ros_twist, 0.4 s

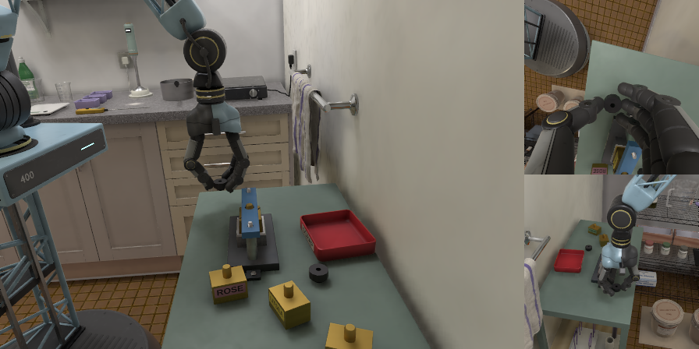R 551 75 75, 0 0 -100, 91 41 0, 27, tips 0 -25 176, 30 19 177, 0 26 178, -30 19 178. Camera 819 -663 403, -21 90 -38, 98 20 -5

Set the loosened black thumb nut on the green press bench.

twist: {linear: {x: -0.010, y: 0.009, z: -0.101}, angular: {x: -0.01, y: -0.01, z: -0.30}}
gripper: {position: 0.012}
thumb: {thumb_x: 0.000, thumb_y: 0.000, thumb_z: 0.000}
index: {index_x: 0.000, index_y: 0.000, index_z: 0.000}
middle: {middle_x: 0.000, middle_y: 0.000, middle_z: 0.000}
ring: {ring_x: 0.000, ring_y: 0.000, ring_z: 0.000}
